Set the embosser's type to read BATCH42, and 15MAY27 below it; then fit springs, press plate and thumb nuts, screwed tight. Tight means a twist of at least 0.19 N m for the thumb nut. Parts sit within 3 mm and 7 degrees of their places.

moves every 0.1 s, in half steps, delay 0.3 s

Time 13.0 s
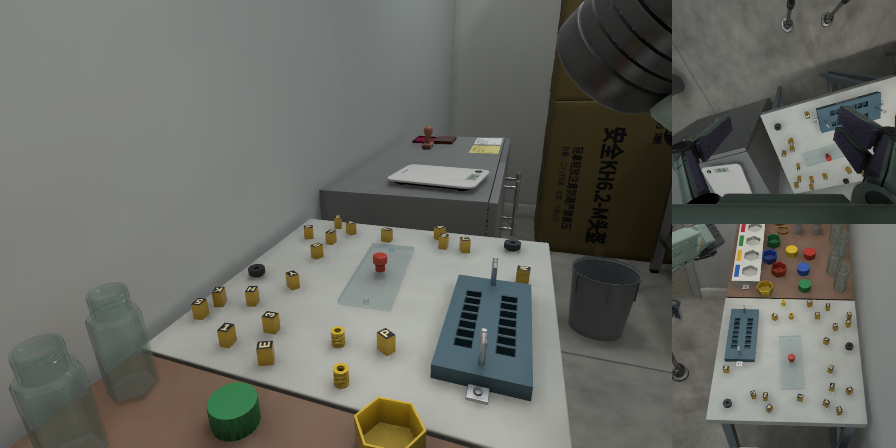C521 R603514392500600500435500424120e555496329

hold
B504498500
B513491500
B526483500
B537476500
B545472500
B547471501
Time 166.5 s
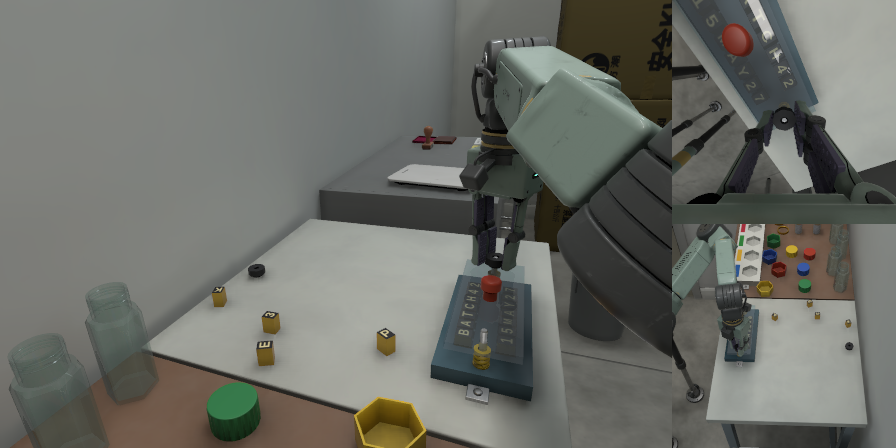C521 R554565385500600500445500584026e542523298

R501500502500620500500e496504501
R501500502500620500500e500498500
R501500502500620500500e500498500
R501500502500616500500e500500500
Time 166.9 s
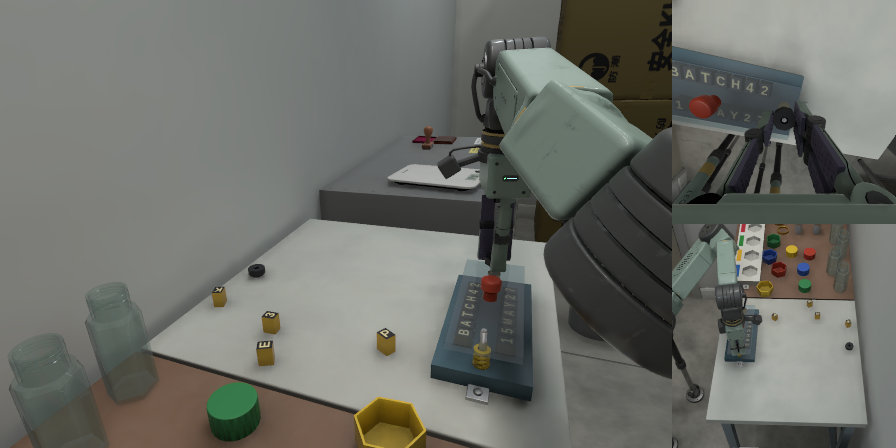C521 R554565385500600500531500595026e541524298

R501500502500620500500e501498497
R501500502500620500500e502494499
R501500502500618500500e497502503
R501500502500620500500e497504503
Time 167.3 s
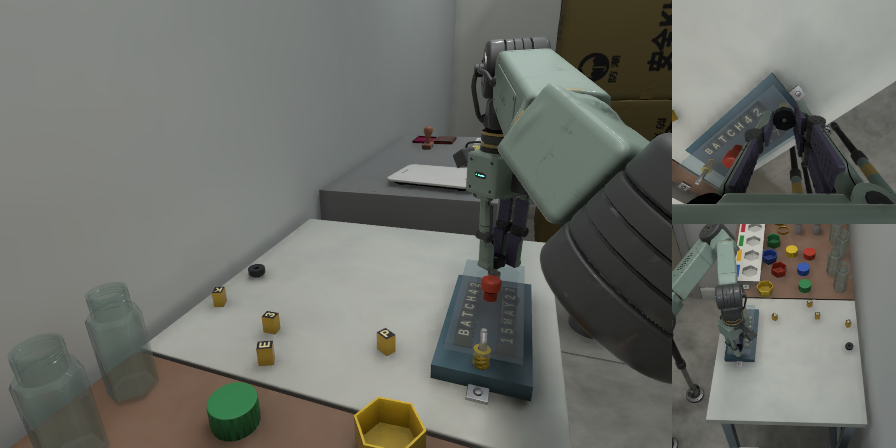C521 R554565385500600500593500536026e541524298

R503500501500618500500e501498502
R503500501500618500500e504492499
R503500501499618498500e498500501
R503500501499620498500e497502503
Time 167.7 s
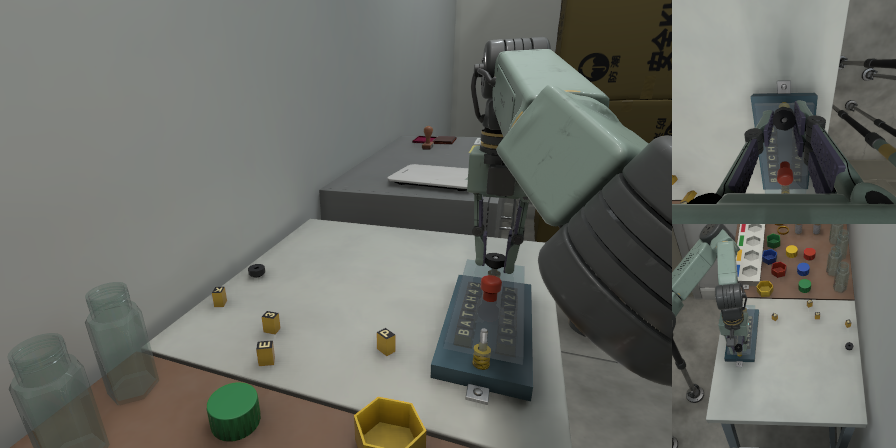C521 R554565385500600500586500449026e541525298

R503500501500618500500e500500500
R503500501500620500500e502496499
R502500499499618498500e500498500
R502500499499618498500e500500500
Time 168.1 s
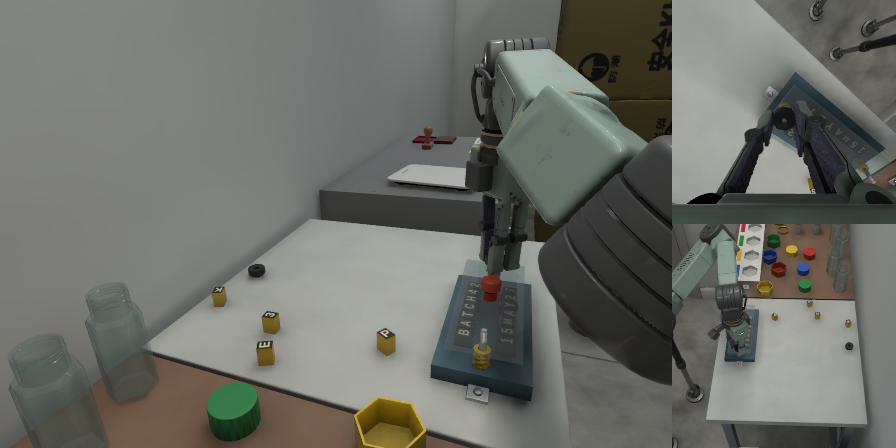C521 R554565385500600500514500401026e541525298

R502500499500620500500e495510504
R502500499500620500500e480536514
R502500499500610500510
R500500500500570500509
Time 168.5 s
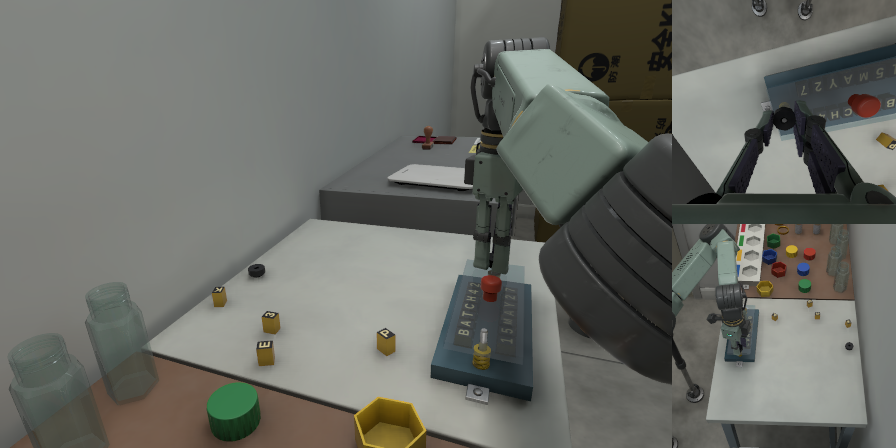C521 R554566385500600500431500427026e541525298

R500500500500524500500
hold
R500500500500492500500
R500500500500450500500e518464486
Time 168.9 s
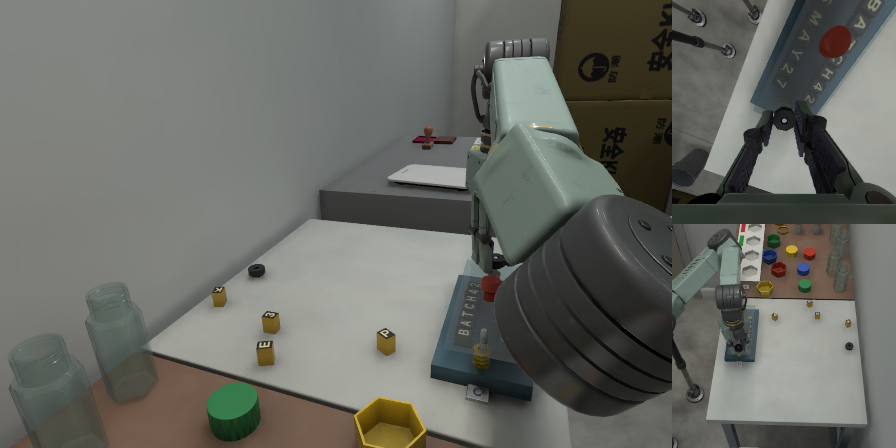C521 R554566385500600500400500493030e536533301

R500500500500404500500
R500500500500384500500
R500500500500380500500e543426479
R500498500500382500500
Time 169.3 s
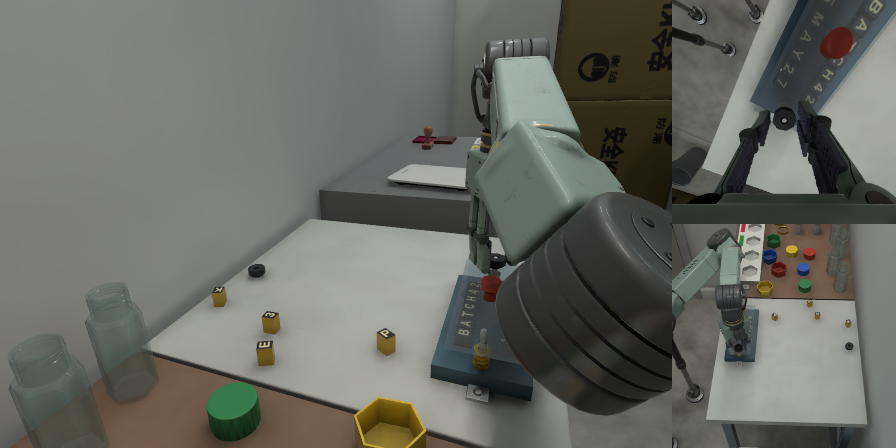C521 R554566385500600500402500480035e538531300

R500498500500380500500e532452489
R500500500502384499500e511490496
R500500500502382499500e500504496
R500500500500382500500e497504499
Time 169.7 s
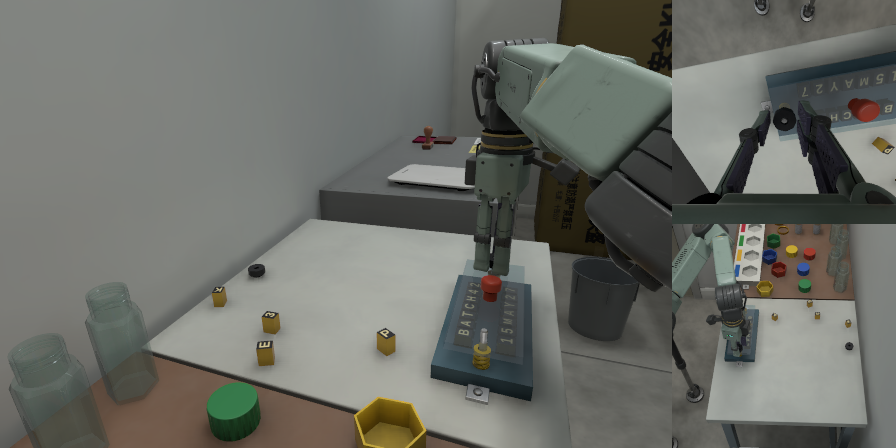C521 R554565385500600499454499411035e547515296

R500500500500380500500e500502500
R500500500500382500500e500500500
R500500500500380500500e500500500
R500500500500382500500e498504501
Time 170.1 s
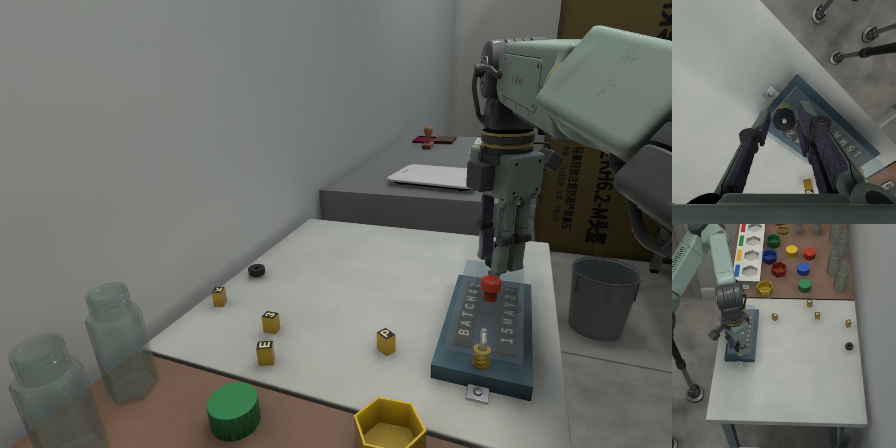C521 R554565385500600500541500409035e548513295

R500500500500382500500e502498499
R500500500500380500500e502496499
R500500500500380500500e502498499
R500500500500384500500e500500500
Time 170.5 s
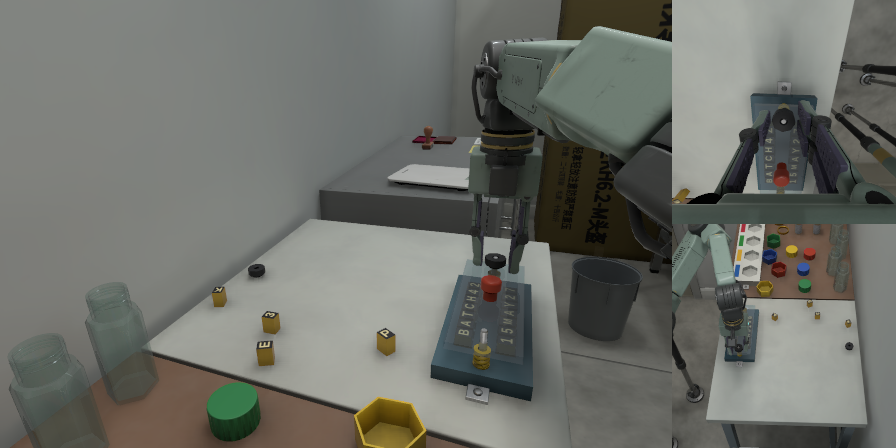C521 R554566385500600500597500474035e548513295

R500500500500382500500e500500500
R500500500500384500500e498502501
R500500500500382500500e496506501
R500500500500382500500e496506501
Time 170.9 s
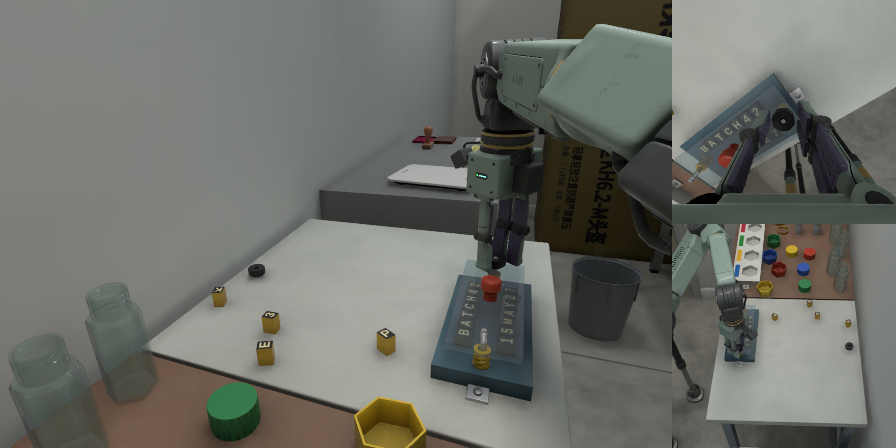C521 R554565385500600500580500560035e548513295

R500500500500384500500e496504501
R500500500500380500500e504492500
R500500500500382500500e506490500
R500500500500382500500e504496499
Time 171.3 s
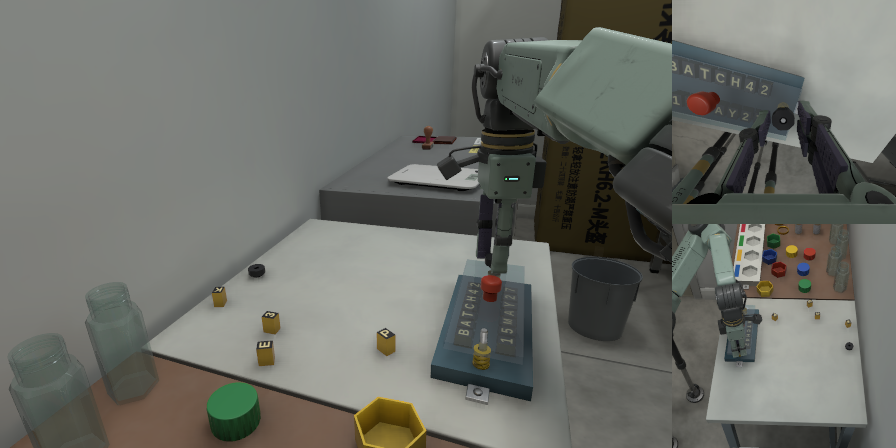C521 R554565385500600500504500600035e548514295

R500500500500388500486e503496501
R500500500499428498500
hold
hold
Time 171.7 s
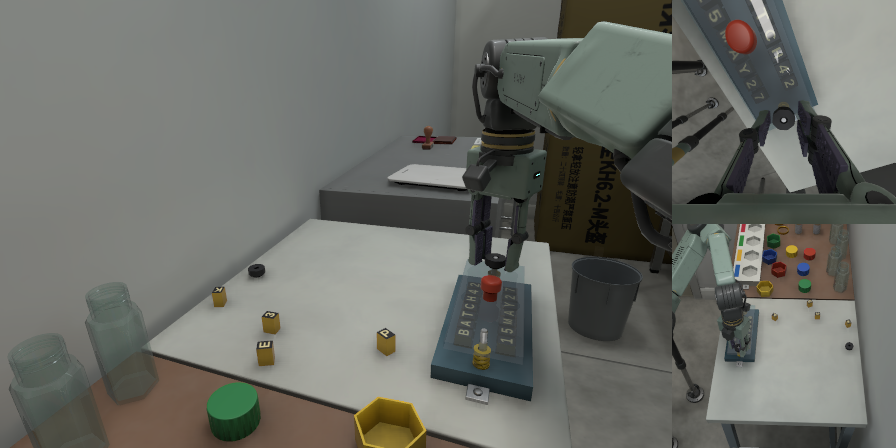C521 R554565385500600500425500566035e549512295

hold
hold
hold
hold
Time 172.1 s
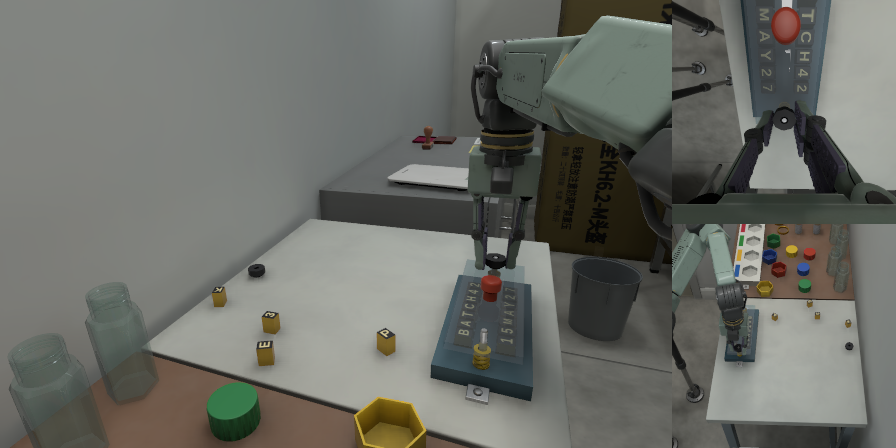C521 R554565385501600500408501539026e549511295

R500500500501550502500e478534504
R500500500501600502500
R500500500500614500500
R500500500500616500500e472546511
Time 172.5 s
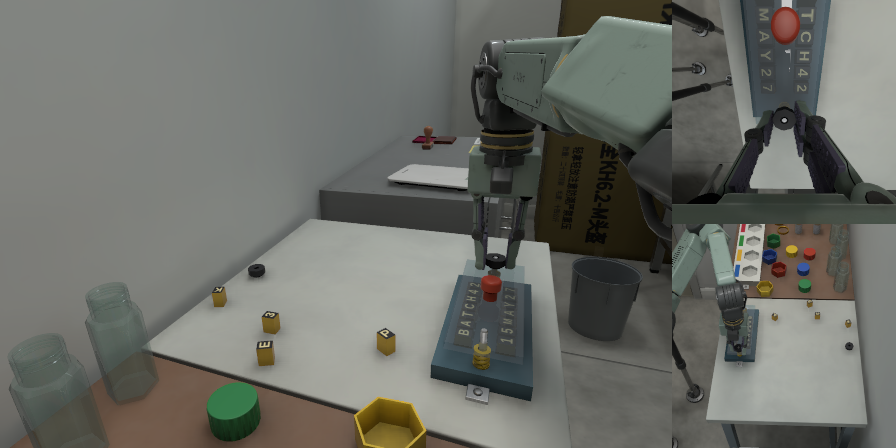C521 R554566385501600500410500544026e549511295

R498500501500618500500e491516504
R498500501500620500500e501498497
R498500501502620499500e498506501
R499500503502618499500e496506501
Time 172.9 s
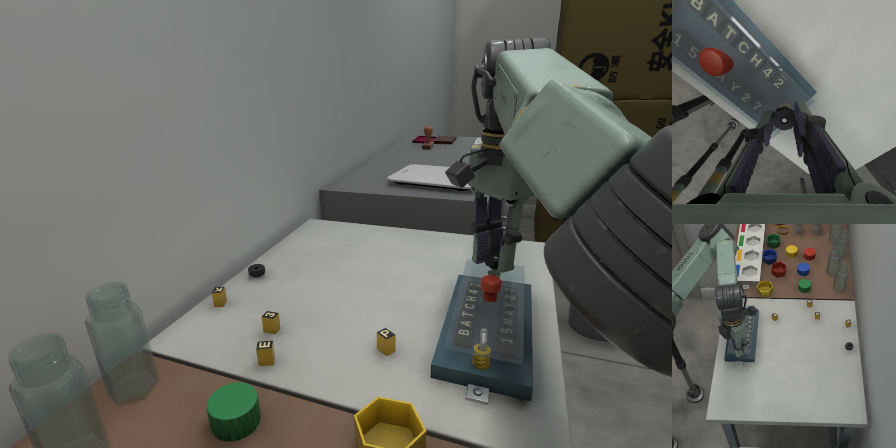C521 R554566385500600500475500597026e542523298

R499500503502618499500e502498499
R499500503502618499500e506492498
R501500502502618499500e500502500
R501500502502620499500e498506501
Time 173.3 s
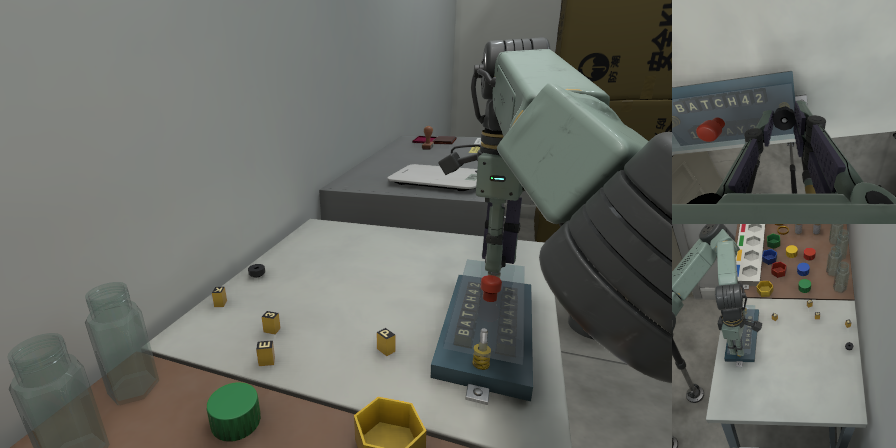C521 R554566385500600500561500579026e541524298

R501500502502620499500e500504500
R501500504502620499500e500500500
R503500501500618500500e500498500
R500500500500470500500e500502500
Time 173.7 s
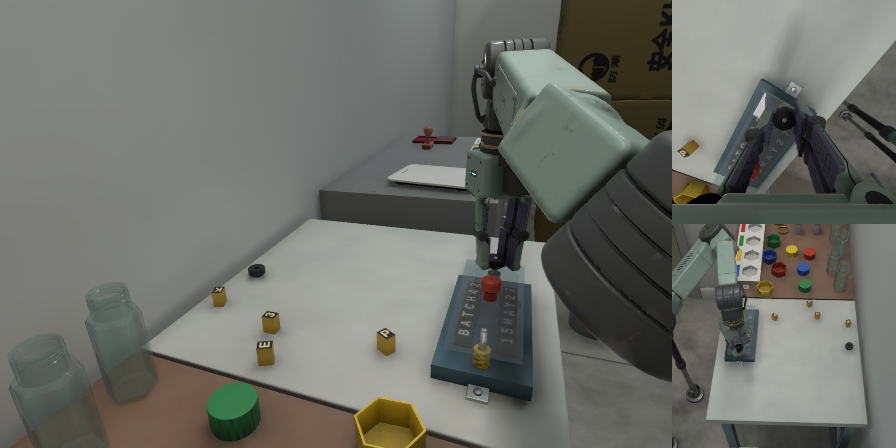C521 R554566385500600500600500502026e541524298

hold
R500498500
hold
hold
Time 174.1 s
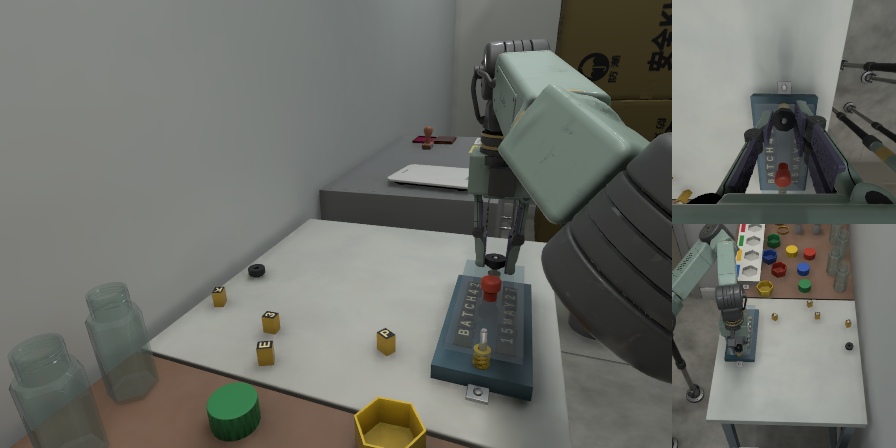C521 R554566385500600500596500472026e541524298

R500498500500504500500
R500498500500510500500
R500498500500514500500e500498500
R500498500500514500500e506488498
R500498500500510500500
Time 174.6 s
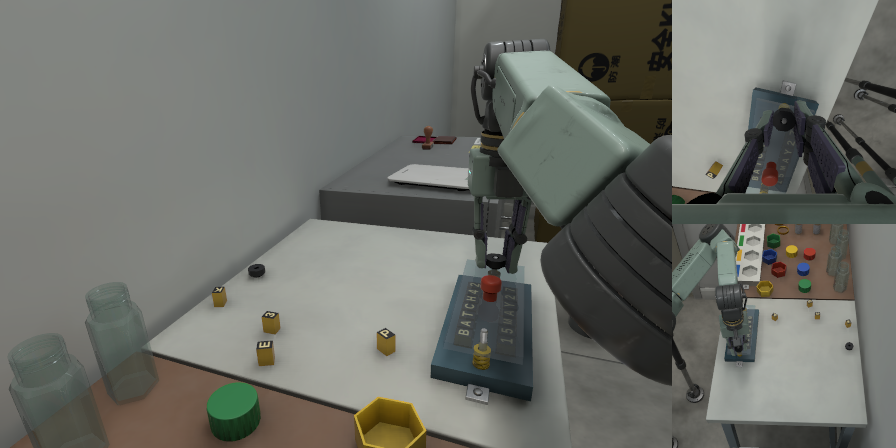C521 R554566385500600500598500481026e541525298

hold
hold
hold
hold
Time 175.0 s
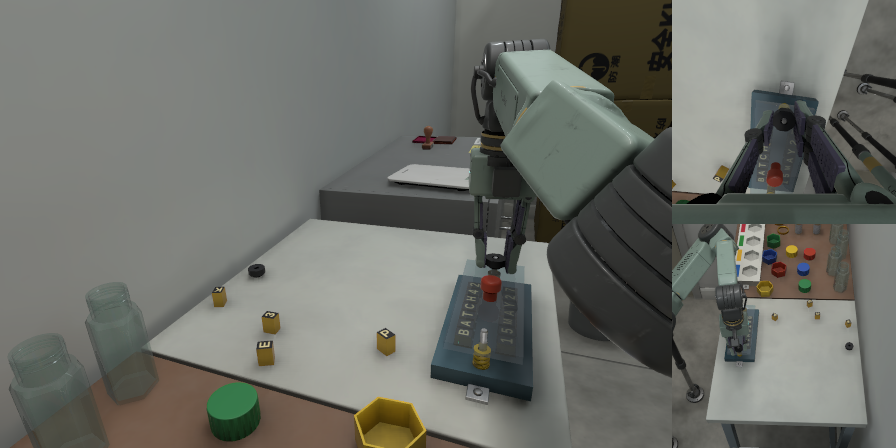C521 R554566385500600500596500474026e542524297

R500496500
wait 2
R500496500500510500500
R500496500500518500500
R500496500500522500500e504492499
R500496500500520500500e513476495
R500496500500514500500
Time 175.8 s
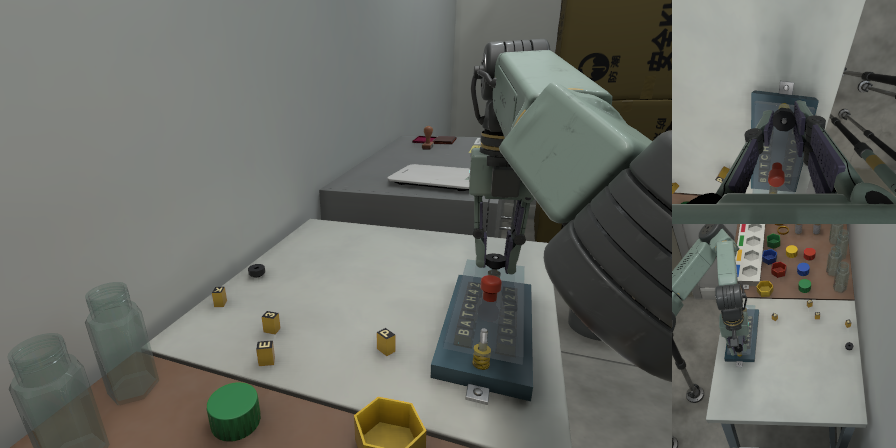C521 R554566385500600500595500470025e542524297

hold
hold
R500496500500502500510
R500496500500502500509
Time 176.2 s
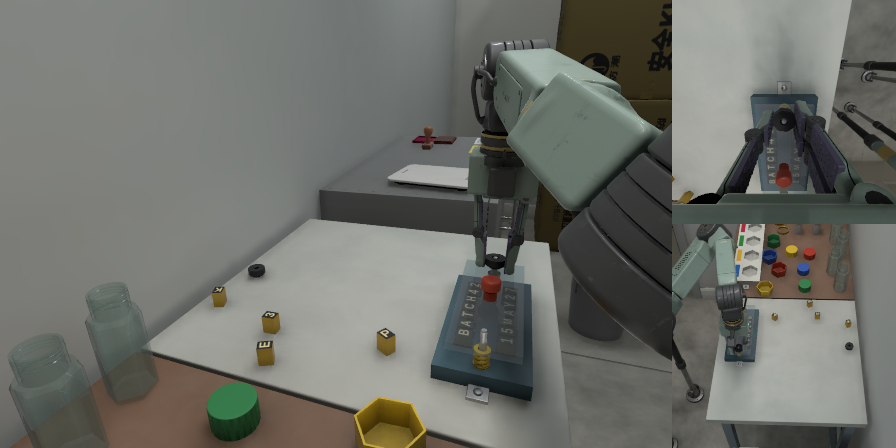C521 R554566385500600500592500460026e543522297

hold
hold
R500500500
R500490500
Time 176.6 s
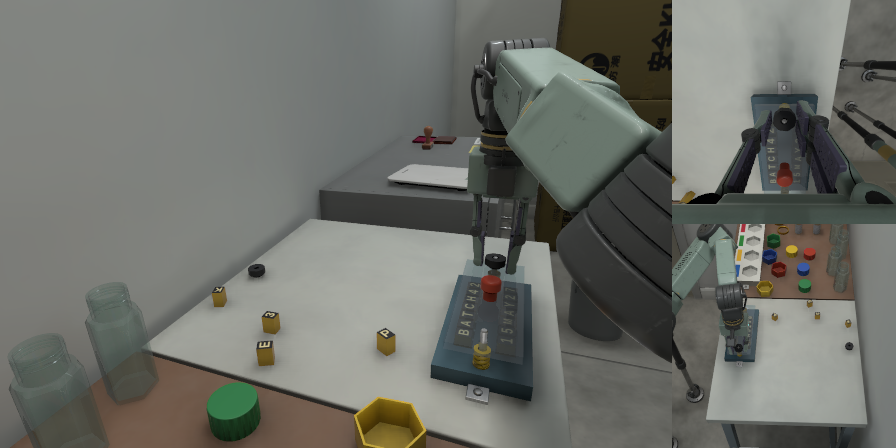C521 R554565385500600500591500459035e543522297

R500478500
R497466499
R494460500500494500506
R472466507500474500500
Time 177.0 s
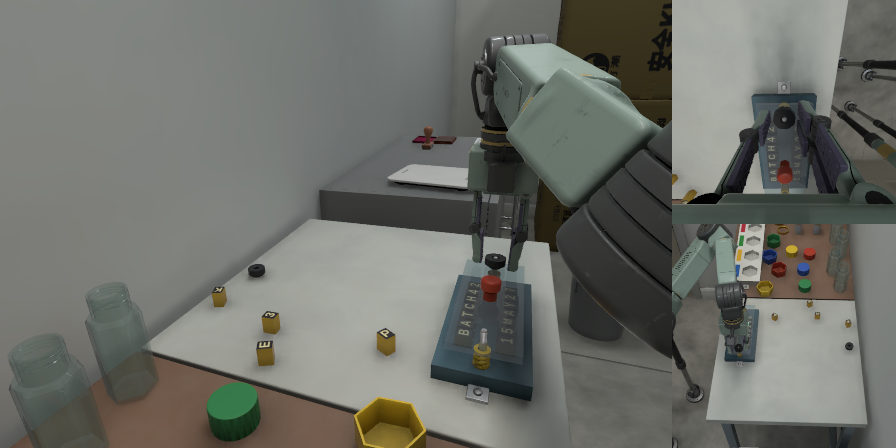C521 R554564385500600500591500459035e543522297

R448476514502452499500e515462505
R414490523504426499500
R385496530504400500500e499472524
R375500532503392503500e480492536
